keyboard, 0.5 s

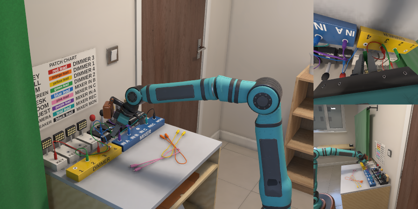R -185 840 1523, -49 87 4, -8 0 -100, 12. Camera 949, 1 41 91, 100 -2 0

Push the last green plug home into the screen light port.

> a82 f7 w47 i2 e2 j18 x11
